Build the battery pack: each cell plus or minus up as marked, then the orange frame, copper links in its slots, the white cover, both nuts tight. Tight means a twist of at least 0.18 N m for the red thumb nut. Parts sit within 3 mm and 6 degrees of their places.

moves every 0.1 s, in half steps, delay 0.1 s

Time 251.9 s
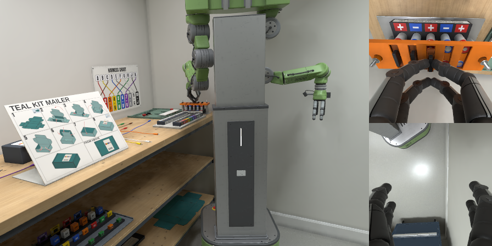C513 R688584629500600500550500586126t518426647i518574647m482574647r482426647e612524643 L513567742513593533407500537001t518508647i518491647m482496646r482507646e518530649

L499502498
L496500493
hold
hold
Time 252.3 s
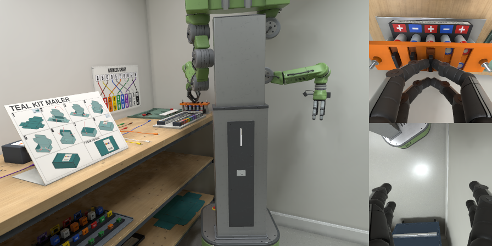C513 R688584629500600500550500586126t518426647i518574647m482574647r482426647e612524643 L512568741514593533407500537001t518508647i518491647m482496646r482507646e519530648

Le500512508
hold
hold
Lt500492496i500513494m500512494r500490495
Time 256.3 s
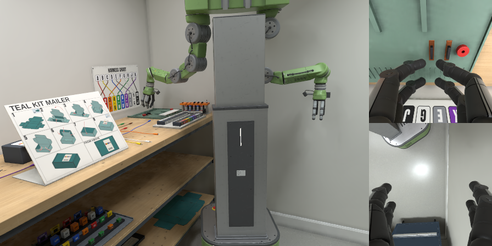C513 R687584629500600500550500586126t518426647i518574647m482574647r482426647e612524643 L421575746477597512454500411016t518516647i518484647m482484646r482516646e487519681

hold
hold
hold
L502498499
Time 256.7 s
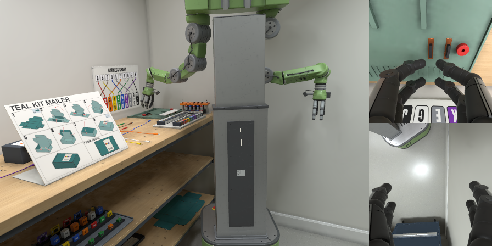C513 R687584629500600500550500586126t518426647i518574647m482574647r482426647e612524643 L421575746477597511455500411016t518516647i518484647m482484646r482516646e487519681

L505498497
hold
hold
L502496499
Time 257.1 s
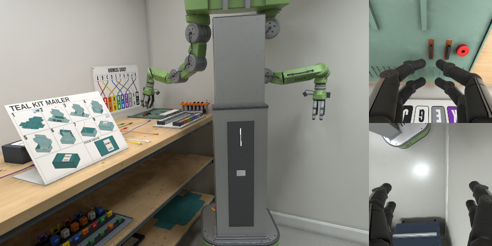C513 R687584629500600500550500586126t518426647i518574647m482574647r482426647e612524643 L422575746477597511454500411016t518516647i518484647m482484646r482516646e488519681

hold
hold
L501508498
L501518498
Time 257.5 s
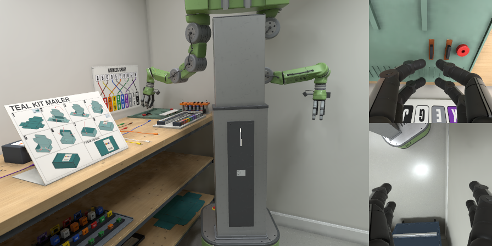C513 R687584629500600500550500586126t518426647i518574647m482574647r482426647e612524643 L422575746477597512454500411016t518516647i518484647m482484646r482516646e488519681

L501530498
L501536498
L501532496
L501522498
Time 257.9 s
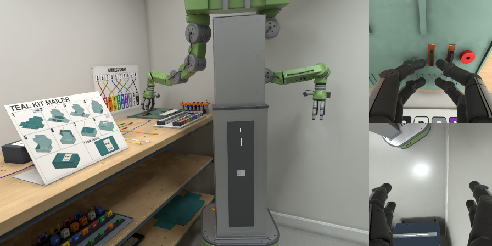C513 R687584629500600500550500586126t518426647i518574647m482574647r482426647e612524643 L422583746477597511454500411016t518516647i518484647m482484646r482516646e488521681

L501516498
L501510498
hold
hold
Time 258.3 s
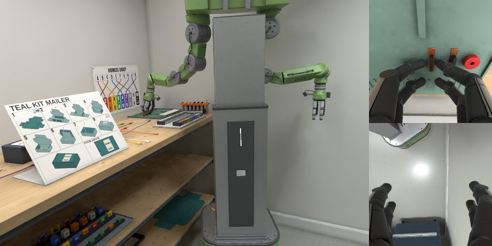C513 R687584629500600500550500586126t518426647i518574647m482574647r482426647e612524643 L421586746477597511454500411016t518516647i518484647m482484646r482516646e488521681

Lt500496500i500503500m500502500r500498500
Lt500494500i500505500m500505500r500495500
Lt500494500
Lt500494500i500505500m500505500r500495500
Lt500494500i500505500m500505500r500495500
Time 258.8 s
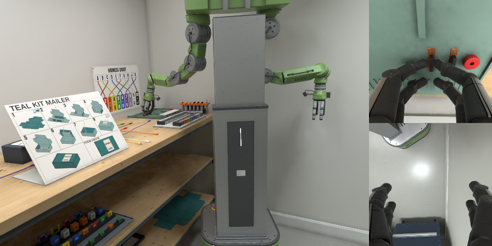C513 R687584629500600500550500586126t518426647i518574647m482574647r482426647e612524643 L421586746477597511454500411007t518511647i518488647m482488646r482513647e488522681

Lt500496500i500505500m500505500r500495500
Lt500500499i500500499m500505500r500495500
Lt500496499i500503499m500501500r500499500
Lt500492497i500509496m500505497r500495497
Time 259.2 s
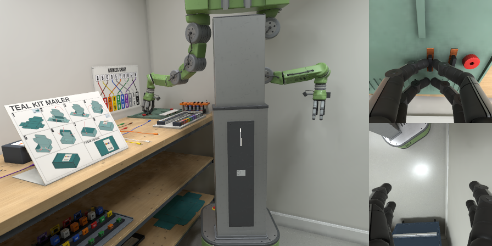C513 R687584629500600500550500586126t518426647i518574647m482574647r482426647e612524643 L421586746477597511454500411003t518509648i518489648m482493647r482507647e488521681

Lt500488495i500515494m500511494r500489494
Lt500487494i500518492m500514493r500486493
L501494498t500488494
L501486498m500512494
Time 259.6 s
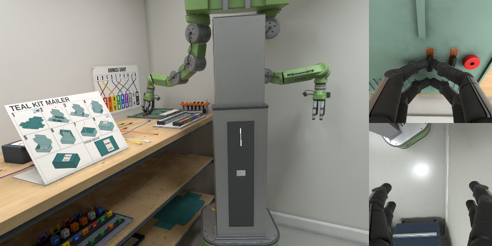C513 R687584629500600500550500586126t518426647i518574647m482574647r482426647e612524643 L421586746477597511454500411001t518506647i518490647m482494645r482506645e488521681

L502478499
L502476499r500488494
L501478498
L501484498
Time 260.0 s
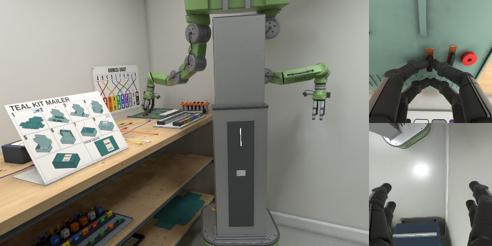C513 R687584629500600500550500586126t518426647i518574647m482574647r482426647e612524643 L422582746477597512454500411001t518506647i518490647m482494645r482506645e488521681

L501490498
hold
hold
hold
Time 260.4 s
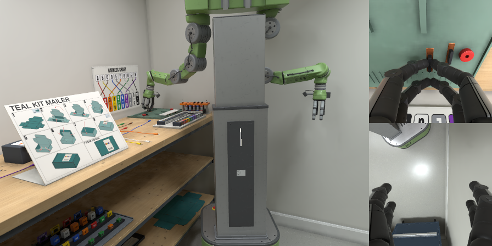C513 R687584629500600500550500586126t518426647i518574647m482574647r482426647e612524643 L421580746477597511454500411001t518506647i518490647m482494645r482506645e488520681

L511486497501504498500
L523472498502510499500
L534462497502516501500
L545452496500522500500
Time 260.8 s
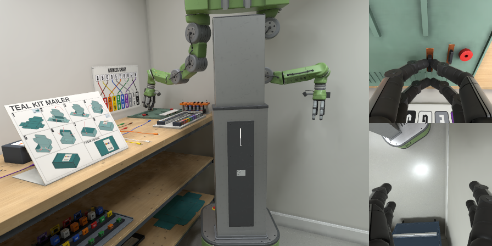C513 R687584629500600500550500586126t518426647i518574647m482574647r482426647e612524643 L425577746478597514450501413001t518506647i518490647m482494645r482506645e489520680

L553450496500526500500
L557452497500530500500
L565454499500534500500
L573458499500538500500
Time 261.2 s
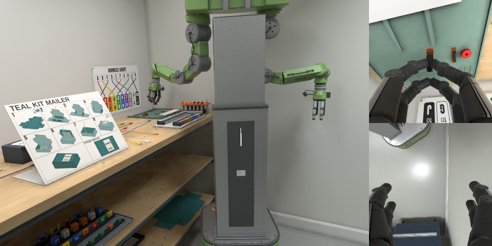C513 R687584629500600500550500586126t518426647i518574647m482574647r482426647e612524643 L436566745480596518433500425001t518506647i518490647m482494645r482506645e495521676

L588464497498544499500
L602466497499552498500
L613470497501558498500
L621474497501562498500
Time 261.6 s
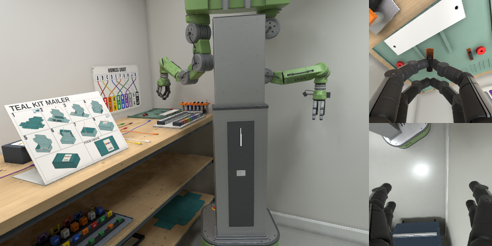C513 R687584629500600500550500586126t518426647i518574647m482574647r482426647e612524643 L459558745489596525409500458001t518506647i518490647m482494645r482506645e505522668

L623480496501564498500
L623486498501564498500
L618502499501562498500
L615518498498560499500
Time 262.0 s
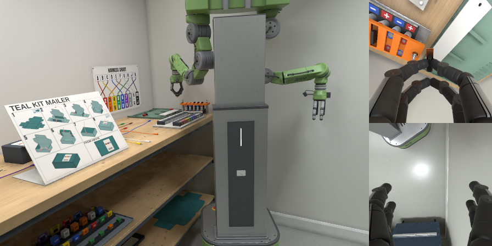C513 R688584629500600500550500586126t518426647i518574647m482574647r482426647e612524643 L483555745499596528400500498001t518506647i518490647m482494645r482506645e511522663

L598532499498552499500
L577540500501540498500
L552536498501528496500
L532524498501518498500
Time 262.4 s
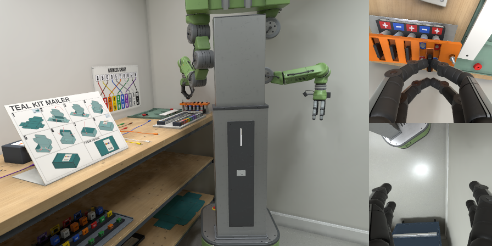C513 R688584629500600500550500586126t518426647i518574647m482574647r482426647e612524643 L503562745509596526406500533001t518506647i518490647m482494645r482506645e516526658

L515512498
L504502499501502498500
L501500498
hold
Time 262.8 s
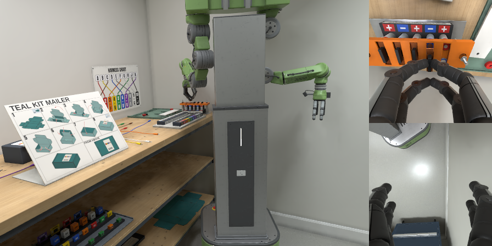C513 R688584629500600500550500586126t518426647i518574647m482574647r482426647e612524643 L505564745511596525407501537001t518506647i518490647m482494645r482506645e516526658

hold
hold
L498500499
L496500499
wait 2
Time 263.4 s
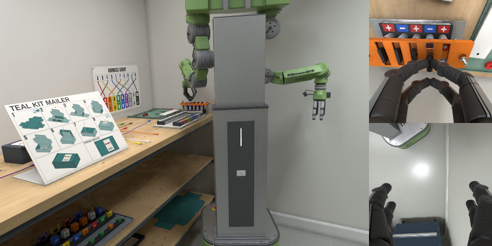C513 R688584629500600500550500586126t518426647i518574647m482574647r482426647e612524643 L505564745511596525407501537001t518506647i518490647m482494645r482506645e516526658

hold
L501500498504500499500
L501504498507500498500
L501510498509500498500
L499512498511500497500
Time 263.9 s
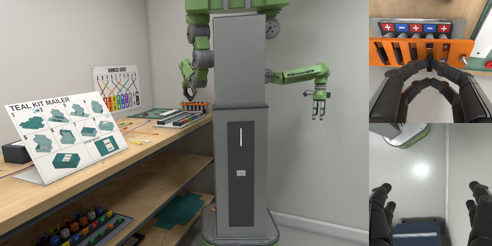C513 R688584629500600500550500586126t518426647i518574647m482574647r482426647e612524643 L505565745512595528407500537001t518506647i518490647m482494645r482506645e517528655

L499510498
L501508498
L501506498
L501504498
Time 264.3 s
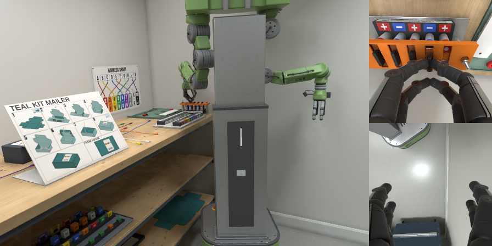C513 R688584629500600500550500586126t518426647i518574647m482574647r482426647e612524643 L505567745513594532407500537001t518506647i518490647m482494645r482506645e517529654

L499502496
L498500493
hold
hold
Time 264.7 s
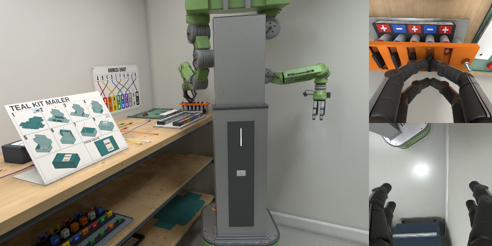C513 R688584629500600500550500586126t518426647i518574647m482574647r482426647e612524643 L505568745513594532407500537001t518506647i518490647m482494645r482506645e517529653

hold
Lt500495497i500509496m500506497r500494497
Lt500501500i500501500m500501500r500499500
Li500499500m500499500r500501500
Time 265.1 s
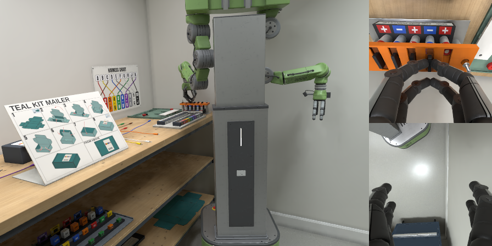C513 R688584629500600500550500586126t518426647i518574647m482574647r482426647e612524643 L505568744513594532407500537001t518507647i518490647m482494645r482506646e517529653

Lt500501500i500498500m500498500r500502500
Lt500501500i500498500m500498500r500502500
Lt500502500i500497500m500497500r500503500
Lt500506499i500495499m500495500r500505500
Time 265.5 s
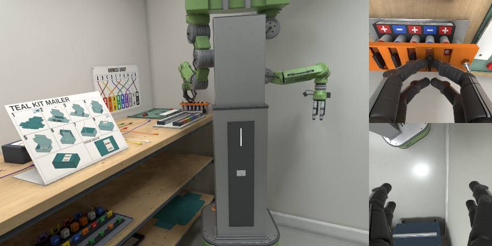C513 R688584629500600500550500586126t518426647i518574647m482574647r482426647e612524643 L505568744513594532407500537006t518509647i518487647m482492646r482508646e517529653

Lm500495500r500505500
Li500498500m500496501
Lt500501500i500501500r500503501
L499496498i500502500
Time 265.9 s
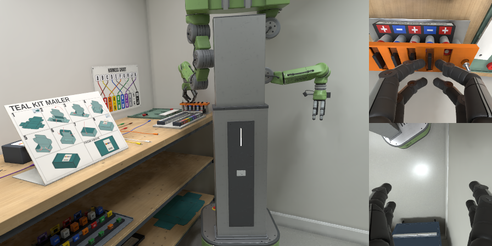C513 R688584629500600500550500586126t518426647i518574647m482574647r482426647e612524643 L505568744513594532407500537015t518515646i518483647m482487646r482513646e517529653

L499492498m500499500
L500486500
L500476500
L498474499
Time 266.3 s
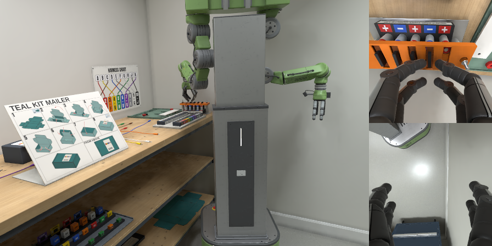C513 R688584629500600500550500586126t518426647i518574647m482574647r482426647e612524643 L505565744513594532407500537013t518514647i518485647m482486646r482514647e517528653

L492478498500498500500
L480482497500490500500
L462484496500482500500
L437490495498470499500
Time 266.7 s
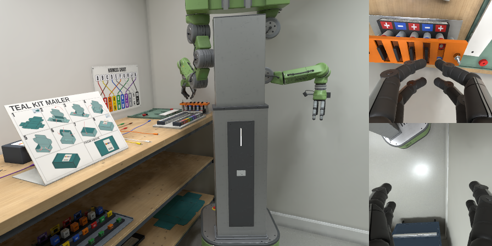C513 R688584629500600500550500586126t518426647i518574647m482574647r482426647e612524643 L502561744511594533405500532013t518514647i518485646m482486646r482514647e517527654

L412496495499458498500
L394502494496450499500
L386510492496446499500
L382514493496444499500
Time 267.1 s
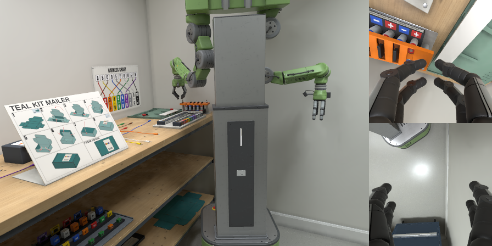C513 R688584629500600500550500586126t518426647i518574647m482574647r482426647e612524643 L479561743501594533400502495013t518514647i518485646m482486646r482514647e513526658

L382518493496444501500
L384518493496444501500
L384518491496444501500
L384520491496444501500
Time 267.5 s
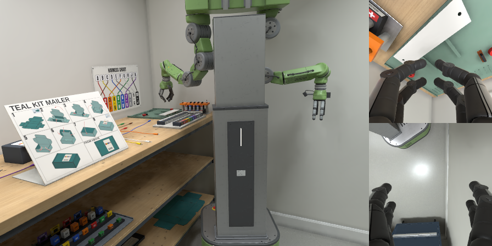C513 R687584629500600500550500586126t518426647i518574647m482574647r482426647e612524643 L456565742491595528408503460013t518514647i518485646m482486646r482514647e507525663

L384520493498444501500
L392522494498448501500
L400522494498452501500
L412522495498458501500
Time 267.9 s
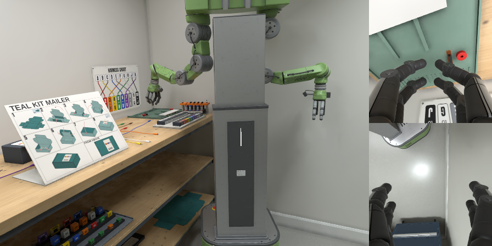C513 R687584629500600500550500586126t518426647i518574647m482574647r482426647e612524643 L431570740482596520431502427013t518514647i518485646m482486646r482514647e496522671

L426522497498464501500
L443520497498470501500
L459514497498480501500
L478508498499488502500
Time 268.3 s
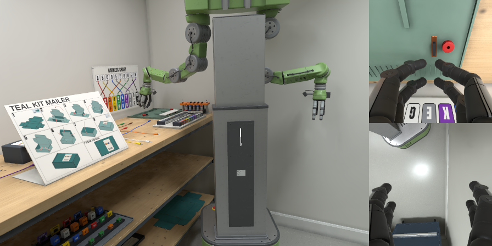C513 R687584629500600500550500586126t518426647i518574647m482574647r482426647e612524643 L415575739478597512453500412013t518514647i518485646m482486646r482514647e485518679

hold
hold
hold
hold
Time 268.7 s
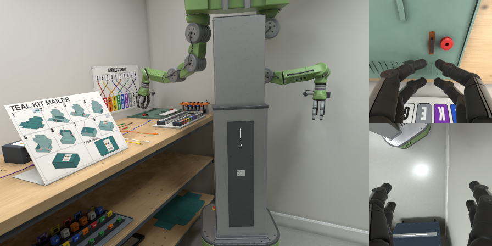C513 R687584629500600500550500586126t518426647i518574647m482574647r482426647e612524643 L414575739477597512455500411013t518514647i518485646m482486646r482514647e485518679

hold
hold
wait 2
L502506499498500501500
L502516499495500503500
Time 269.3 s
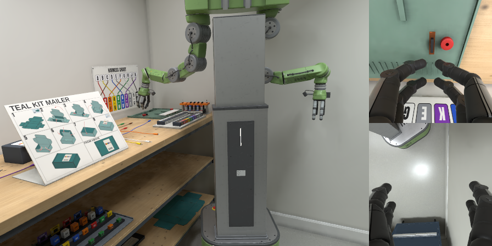C513 R687584629500600500550500586126t518426647i518574647m482574647r482426647e612524643 L414576739476597511455499411013t518514647i518485646m482486646r482514647e485518679

L504528499493500504500
L504536499493500504500
L501534498495500503500
L501524498498500501500
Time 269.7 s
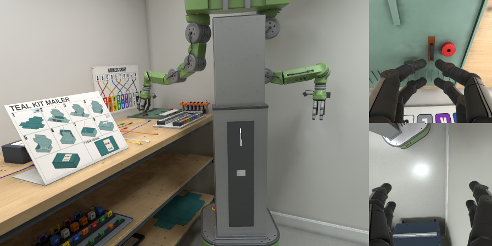C513 R687584629500600500550500586126t518426647i518574647m482574647r482426647e612524643 L414583739474596506455494411013t518514647i518485646m482486646r482514647e485519681

L502516499
L501510498
hold
hold
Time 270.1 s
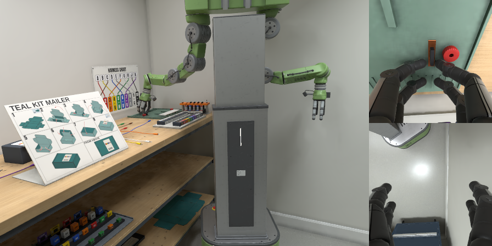C513 R687584629500600500550500586126t518426647i518574647m482574647r482426647e612524643 L414586739474596505455493411013t518514647i518485646m482486646r482514647e485519681

hold
Lt500495500i500505500m500505500r500495500
hold
Lt500495500i500505500r500495500
Lt500495500i500505500m500505500r500494500
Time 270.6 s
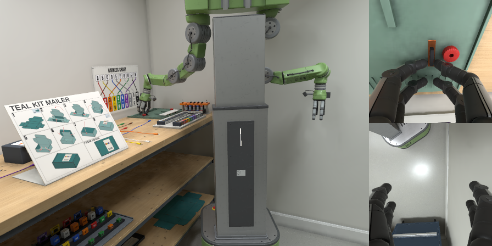C513 R687584629500600500550500586126t518426647i518574647m482574647r482426647e612524643 L414586739474596506455493411005t518510647i518489647m482489647r482511647e485519681

Lt500497500i500502500m500505500r500495500
Lt500500499i500500499m500505500r500495500
Lt500496498i500505498m500503498r500496498
Lt500492496i500511495m500508495r500491495
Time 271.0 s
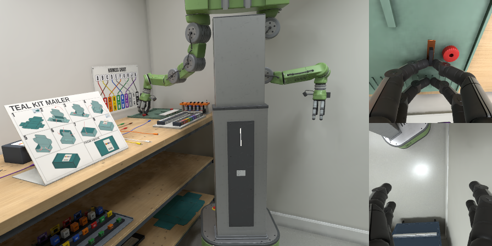C513 R687584629500600500550500586126t518426647i518574647m482574647r482426647e612524643 L414586739474596506455493411004t518509647i518489647m482493647r482507647e485519681

Lt500489495i500516493m500513492r500486492
Li500517493
L502494499i500516493m500513494
L502490499t500490496
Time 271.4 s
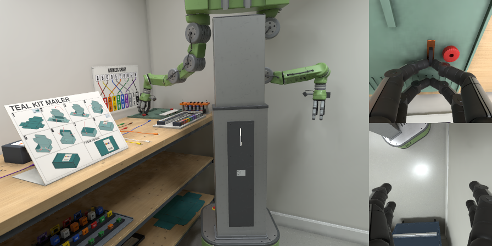C513 R687584629500600500550500586126t518426647i518574647m482574647r482426647e612524643 L414586739474596506455493411001t518508646i518491646m482494645r482505646e485519681

L502484499
L501478496
L501476496
L501480498
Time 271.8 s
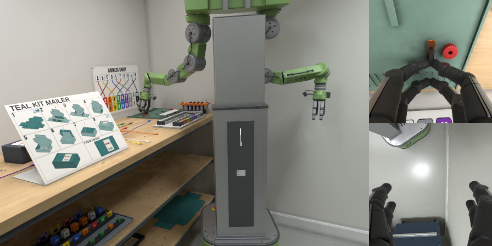C513 R687584629500600500550500586126t518426647i518574647m482574647r482426647e612524643 L414583739474596506455493411001t518508646i518491646m482494645r482505646e485519681

L502488499
hold
hold
L501498498
